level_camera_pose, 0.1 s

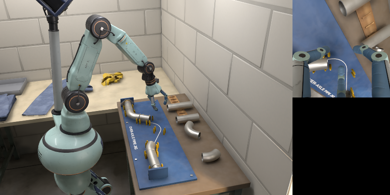R 38 763 1371, 25 97 4, 63 -13 -76, 62, tips 0 -39 147, 34 20 147, -34 19 147. Base. Camera 861, -2 46 89, 100 4 0
R510691593525597504563487424062t500500500i500500500m500500500 B500500500

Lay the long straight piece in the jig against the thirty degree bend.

R522691591527596500552486416062m500501500
